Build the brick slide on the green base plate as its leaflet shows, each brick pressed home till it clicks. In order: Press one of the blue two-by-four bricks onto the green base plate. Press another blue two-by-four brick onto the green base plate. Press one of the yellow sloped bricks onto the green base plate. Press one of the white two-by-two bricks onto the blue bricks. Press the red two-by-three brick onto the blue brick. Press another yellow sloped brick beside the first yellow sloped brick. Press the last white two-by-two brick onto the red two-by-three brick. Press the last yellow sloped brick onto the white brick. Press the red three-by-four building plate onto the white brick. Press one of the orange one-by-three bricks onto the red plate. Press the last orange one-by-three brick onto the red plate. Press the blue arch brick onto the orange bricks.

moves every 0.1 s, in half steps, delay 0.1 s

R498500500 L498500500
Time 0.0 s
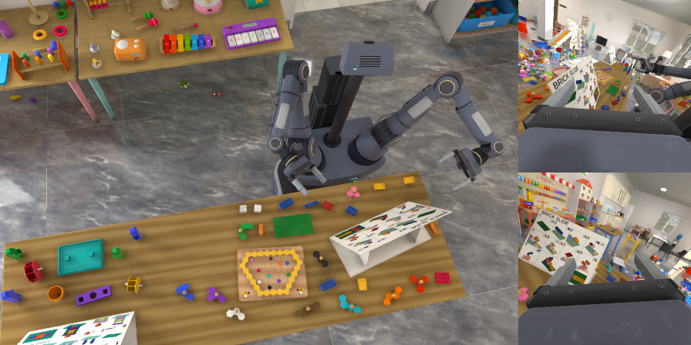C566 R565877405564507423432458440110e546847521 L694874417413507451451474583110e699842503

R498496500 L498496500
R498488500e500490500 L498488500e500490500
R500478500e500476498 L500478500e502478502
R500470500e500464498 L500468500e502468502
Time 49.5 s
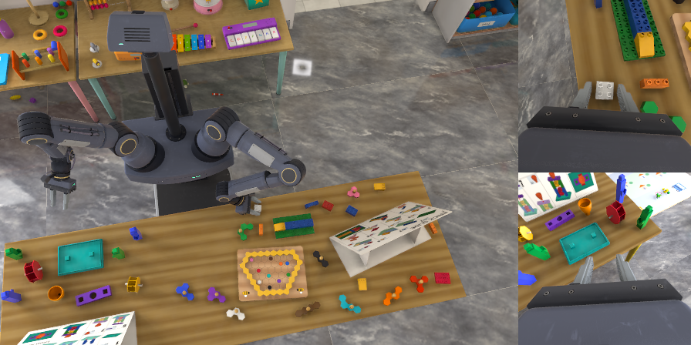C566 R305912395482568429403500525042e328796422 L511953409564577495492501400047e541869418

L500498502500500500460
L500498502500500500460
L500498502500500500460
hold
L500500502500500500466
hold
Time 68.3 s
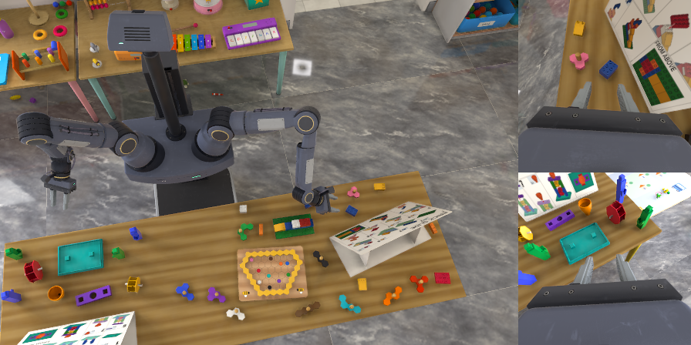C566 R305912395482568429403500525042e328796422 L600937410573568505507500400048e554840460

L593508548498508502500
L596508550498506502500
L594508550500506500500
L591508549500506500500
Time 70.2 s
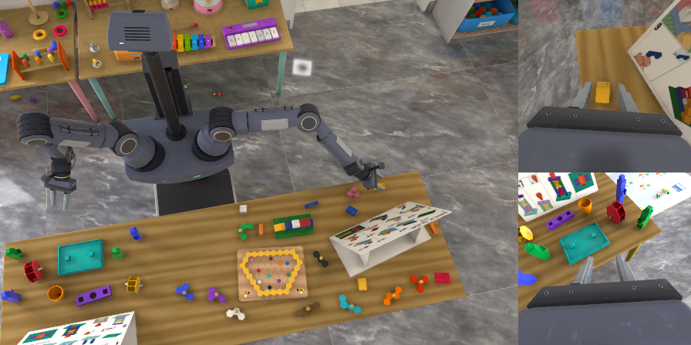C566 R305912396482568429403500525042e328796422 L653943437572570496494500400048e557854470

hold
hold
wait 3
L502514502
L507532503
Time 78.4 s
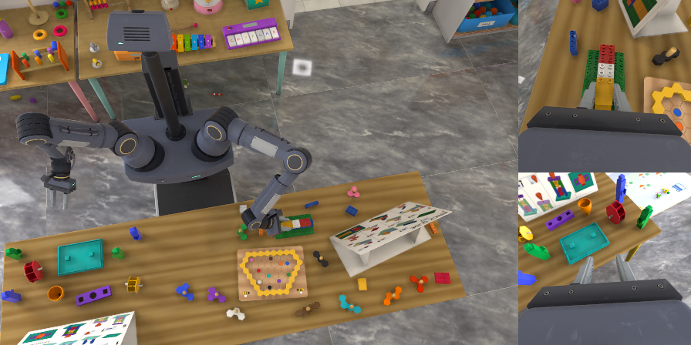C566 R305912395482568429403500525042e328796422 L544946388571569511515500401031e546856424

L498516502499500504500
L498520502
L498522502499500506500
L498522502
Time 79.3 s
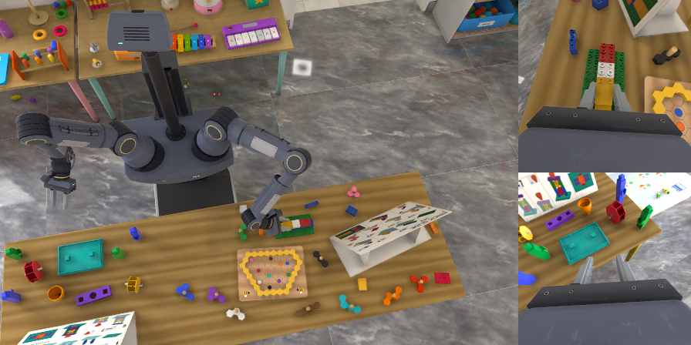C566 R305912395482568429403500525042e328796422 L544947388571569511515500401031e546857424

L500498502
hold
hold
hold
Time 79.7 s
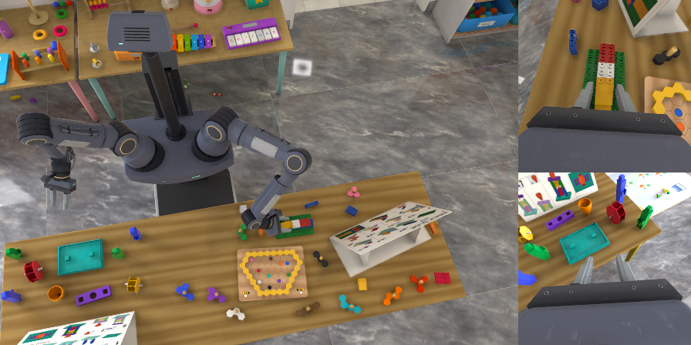C566 R305912395482568429403500525042e328796422 L544947388571569511515500401042e545857424

hold
L500478502
L498456500e505470511
L484444493500510502500e500464508
L468446485500520502506
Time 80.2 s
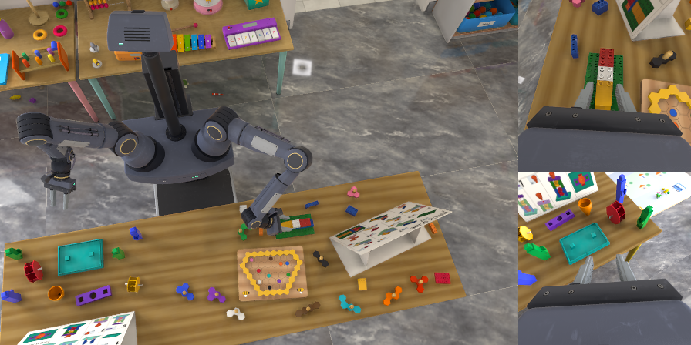C566 R305912395482568429403500525042e328796422 L544942388571569511515500401042e546853425

L449456475498530500500
L436470470498536500500
L426482466500538502500
L422486465500538502500
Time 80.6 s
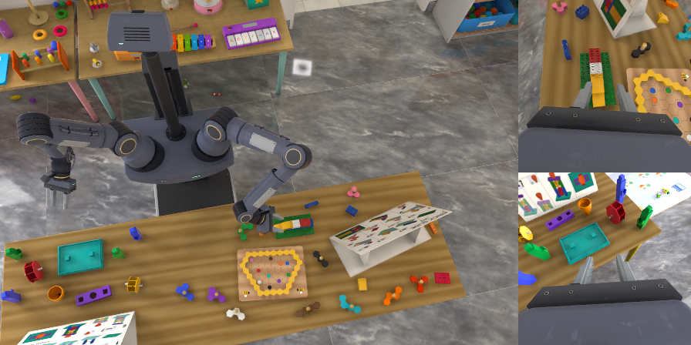C566 R305912395482568429403500525042e328796422 L534933383571570495494499400048e543846423

L423490466500538502500e475504465
L424492464500538502500e476506467
L424494466500536502500e472502465
L423492466500538502500e470500466
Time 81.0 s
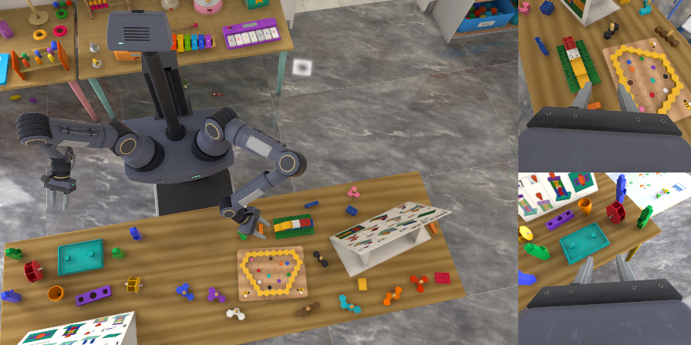C566 R305912395482568429403500525042e328796422 L517930375566571475465500406048e538846415

L420490465500540502500e470498468
L421492467500538502500e472498469
L421492467500538502500
L423492466500538502500
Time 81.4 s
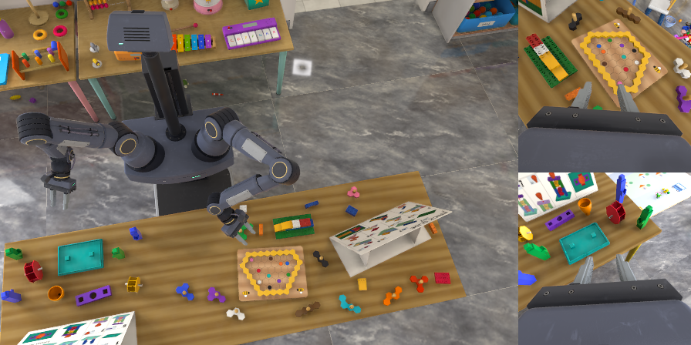C566 R305912395482568429403500525042e328796422 L499929367555572458440500420048e531846408

L421492467500538502500
L421492469500538502500
L419490467500540502500
L421490469502538502500
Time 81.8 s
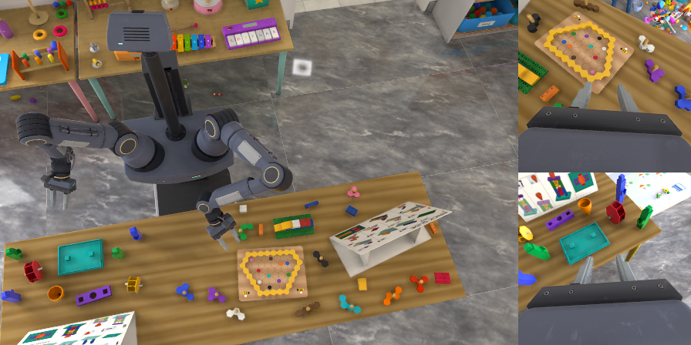C566 R305912395482568429403500525042e328796422 L481927359540573444419500441048e524844402

L419492469502538502500
L419492469500538502500e476502483
L421490471500538502500e478502486
L422490473500538502500
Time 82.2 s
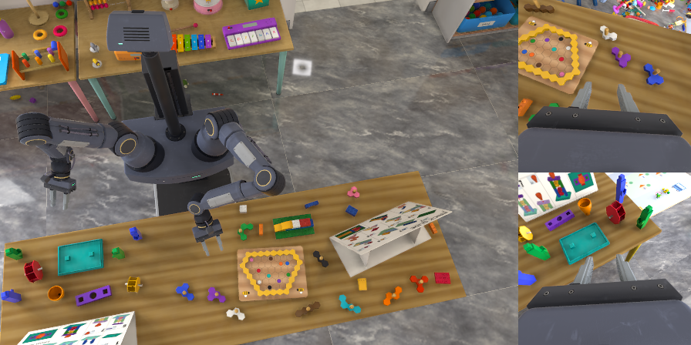C566 R305912395482568429403500525042e328796422 L463925352522574436406500467048e517843397

L418490472500538500500
L420492471502538500500
L418492472502540502500
L418490474500540502500
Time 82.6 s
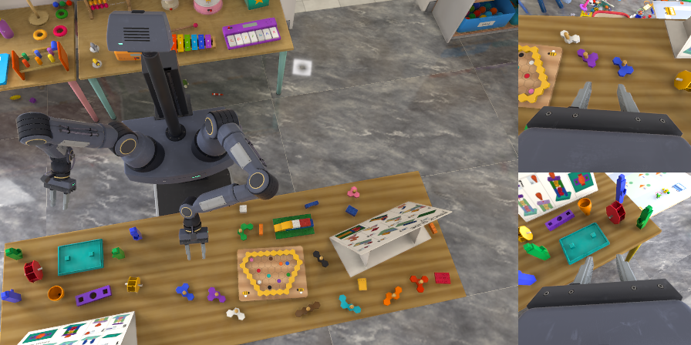C566 R305912395482568429403500525042e328796422 L445924345503575433400500495048e511842394

L420490475500538502500
L420490473502538500500
L422490475502538500500e468502487
L420490475500538502500
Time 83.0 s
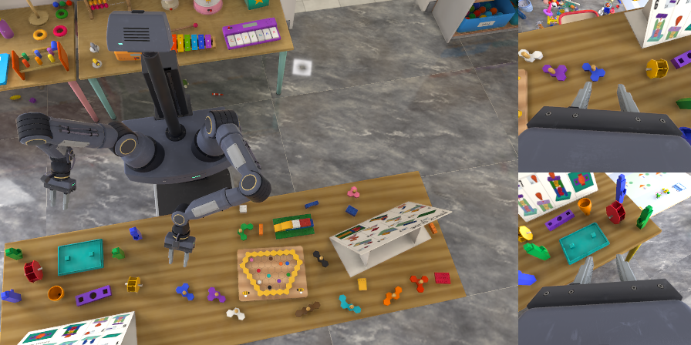C566 R305912395482568429403500525042e328796422 L427922339484576436403500525048e504841391

L420490475500538502500
L425490476502538500500
L441492483500530500500
L457494489500522500500
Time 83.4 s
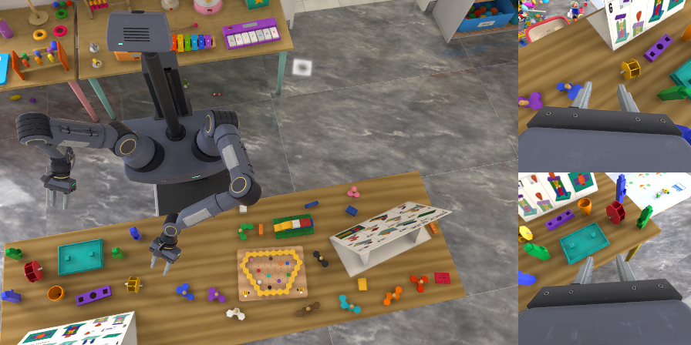C566 R305912395482568429403500525042e328796422 L409920333466576445414500552048e495841388

L479496497500512500500
hold
L502498502
hold
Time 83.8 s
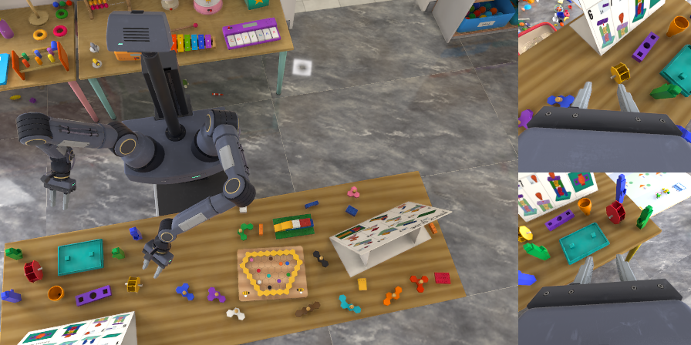C566 R305912395482568429403500525042e328796422 L403920331461576449420500560048e492841387

hold
hold
hold
L503498503
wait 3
B500501499
B498505497
B496511493
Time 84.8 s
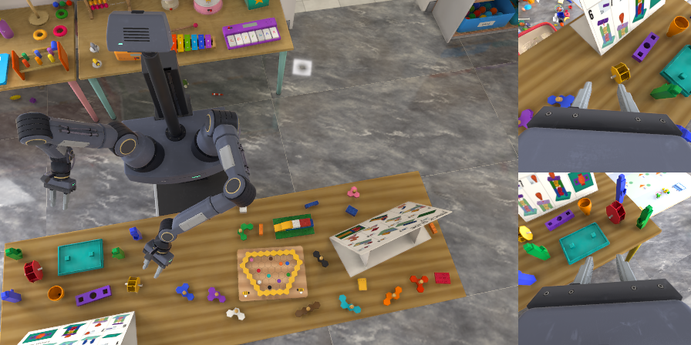C566 R305912396482568429403500525042e328796422 L403920331461576449420500560048e492841387

B494517489
L505498503 B493522486
B491526483
B490532479
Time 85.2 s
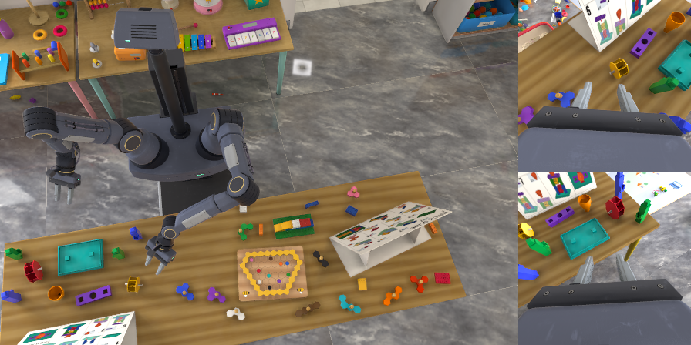C566 R309912403479568430404500528042e333796429 L405920335459576450422500563048e496841388

B488537476
B487542473
B486545470
B485549468
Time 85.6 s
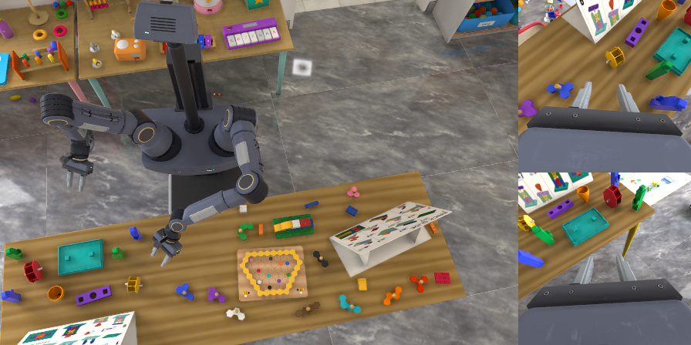C566 R319912419474568432406500535042e345796443 L410920344456576453427500568048e505841391

B483554465
B482556463
B481561460
B481562459
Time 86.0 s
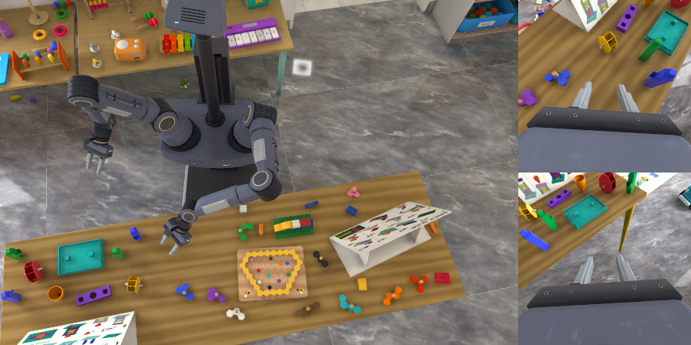C566 R336912440467568435411500545042e364796462 L418920357451576458435500576048e517841393

B480565457
B480568456
B479569455
B479570454
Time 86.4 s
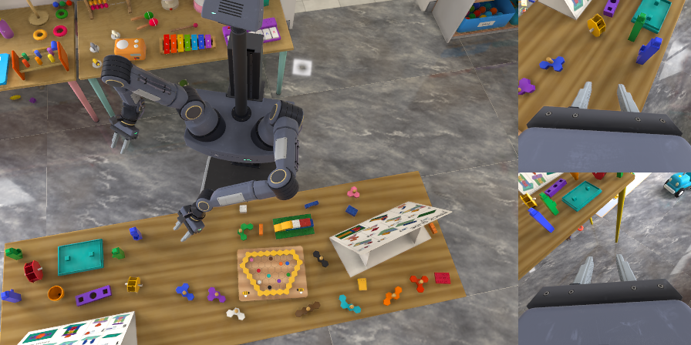C566 R359912465459568440417500556042e390796482 L430920371446576465445500583048e533841394

B480568456
B479570454
B479570454
B479568456
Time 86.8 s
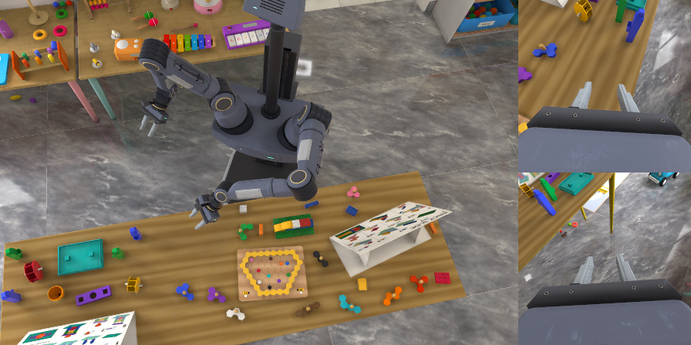C566 R388912487451568446426500567042e420796500 L445920384442576473457500590048e549841393

B480567457
B480565457
B481562459
B482559461
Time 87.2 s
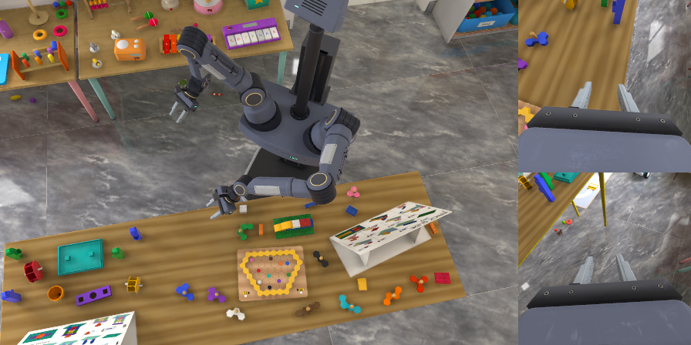C566 R418912505444568453436500577042e452796513 L461920395438576481470500595048e566841390

B482557463
B483553465
B485550468
B486546470
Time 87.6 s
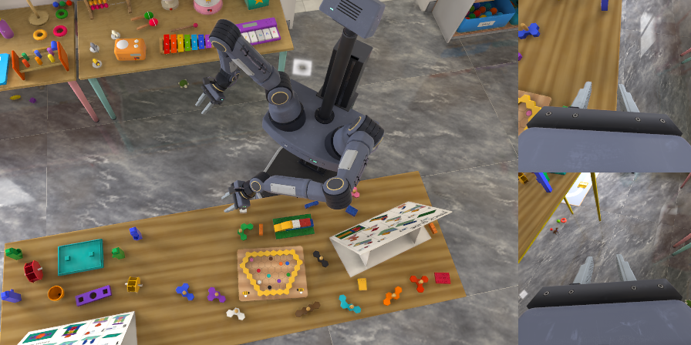C566 R446912516439568460445500584042e480796521 L476920403436576488481500598048e579841385

B487541473
B488537476
B490531479
B491526482
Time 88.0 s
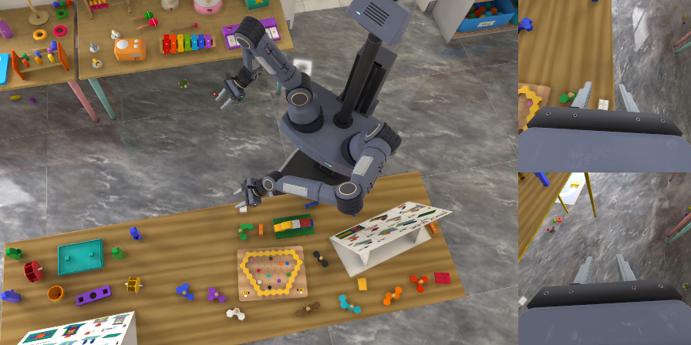C566 R467912523436568465452500588042e502796524 L487920407436576493489500599048e588841381

B493521486
B495516490
B496511493
hold
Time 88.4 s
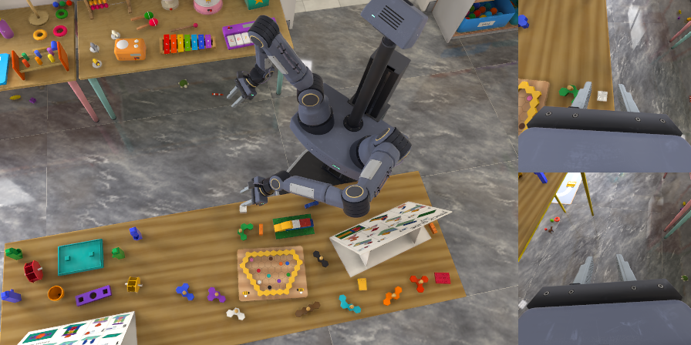C566 R478912525434568468456500590042e513796525 L493920409435576496494500600048e593841378

hold
hold
hold
hold
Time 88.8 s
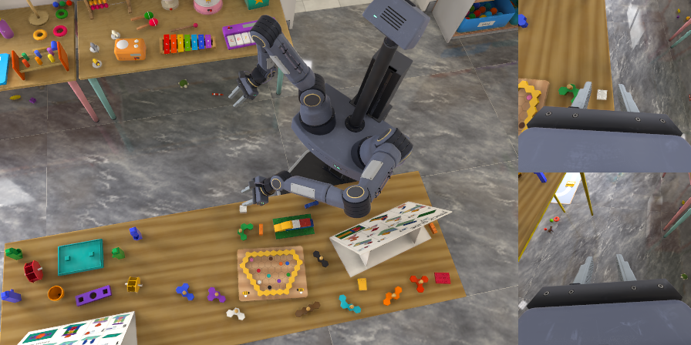C566 R479912526434568468457500590042e514796525 L493920409436576497494500600048e594841378

L504516499
L504538499
L504560499
L504574501500502500500
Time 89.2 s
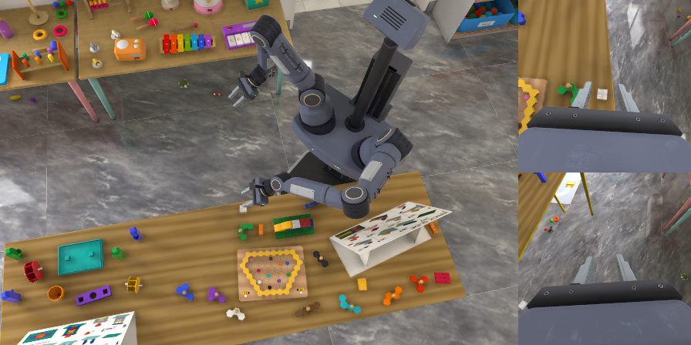C566 R480912526434568468457500590042e515796525 L494924409435576497494500600048e593844378

L504572501
L504560499
L504538499
L502524502
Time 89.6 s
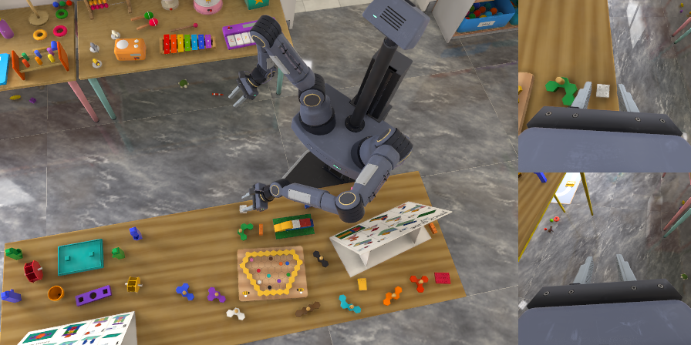C566 R479912526434568468457500590042e515796525 L494939409436576497495499600048e591855377

L502508502
hold
L502498500
hold
